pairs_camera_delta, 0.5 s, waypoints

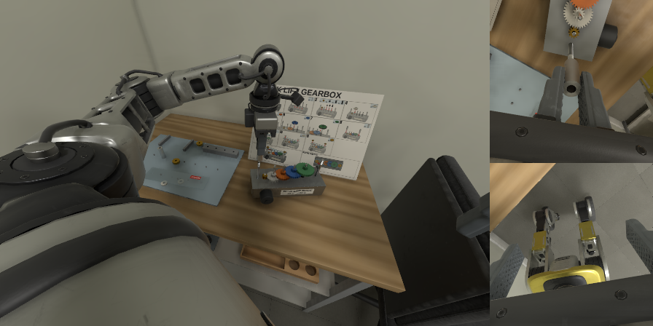R 254 84 119, 0 73 68, 71 48 -52, 110. L 45 -42 465, 0 73 68, 5 68 -73, 16. Base. Head 45 43. Camera 466, 0 -73 -68

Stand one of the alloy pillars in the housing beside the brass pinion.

R: position x=+0 y=+0 z=+0 | L: position x=-1 y=+25 z=+24 grip=-16 | base forward=+0 left=+0 turn_left=+0.0 | head pan=-0.1 tilt=+0.0
